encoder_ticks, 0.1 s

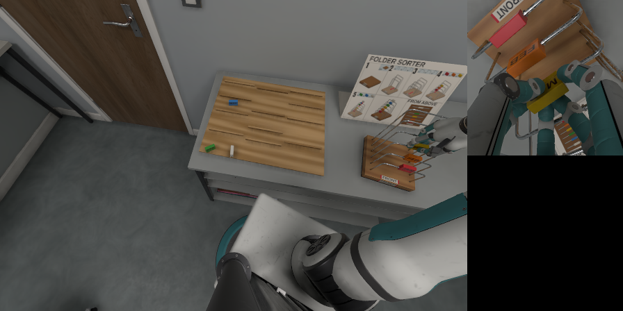R joints 23 24 99 6 50 -36, 593 -207 177, 15 2 -99, 98 16 15, 11, tips 0 -14 147, 30 -8 151, 7 11 148, -6 11 148, -25 -6 149. Torso joints 641. Base. Camera -7 217 765, 37 21 -90, 49 -87 0
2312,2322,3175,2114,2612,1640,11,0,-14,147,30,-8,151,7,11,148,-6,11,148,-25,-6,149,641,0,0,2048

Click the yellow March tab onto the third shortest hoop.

2314,2330,3178,2116,2605,1636,0,0,-4,140,17,-6,147,3,3,144,0,2,144,-15,-5,145,640,0,0,2048
